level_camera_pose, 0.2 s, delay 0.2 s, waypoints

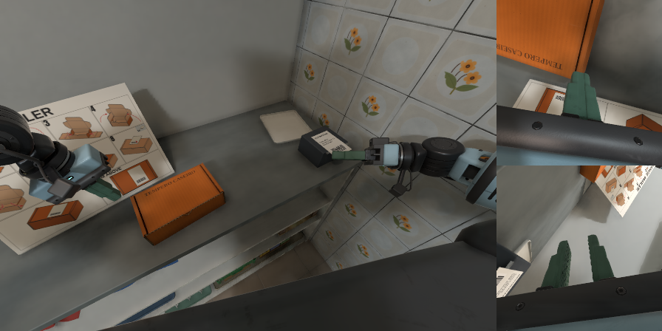R 240 361 358, -92 26 28, -38 -70 -60, 23. L -311 367 238, 21 97 15, -79 26 -56, 0. Base. Head -12 48. Camera 506, 0 75 67, 100 0 0
R560590340408526528462430440023 L422592309521597515421526444000 B500500500 E500500

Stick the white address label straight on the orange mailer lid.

R564592341408520534464420452023 L422592309521597515421526444003
